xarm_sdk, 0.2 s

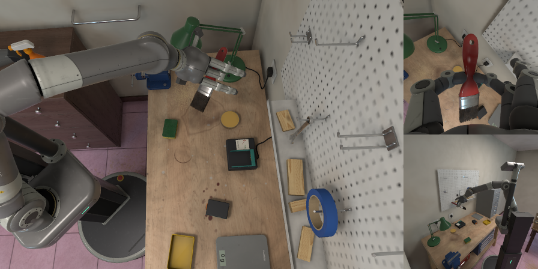R 211 713 502, 25 61 -76, 95 -1 30, 12, tips 0 -21 157, 30 94 176, 0 15 160, -30 94 176. Camera 537 329 1281, -25 23 -94, 74 67 -4
arm.set_servo_cartesian([211.0, 713.2, 502.0, 158.4, -35.6, 102.2])
arm.set_gripper_position(70)
arm.move_thumb(0.0, -20.6, 156.8)
arm.move_index(30.3, 94.4, 176.2)
arm.move_middle(0.0, 15.2, 160.4)
arm.move_ring(-30.3, 93.9, 176.0)

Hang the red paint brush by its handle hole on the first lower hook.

arm.set_servo_cartesian([235.0, 718.9, 533.5, 163.7, -36.9, 91.0])
arm.set_gripper_position(0)
arm.move_thumb(0.0, -8.6, 151.3)
arm.move_index(30.3, 95.2, 176.0)
arm.move_middle(0.0, -7.8, 143.5)
arm.move_ring(-30.3, 94.0, 175.9)
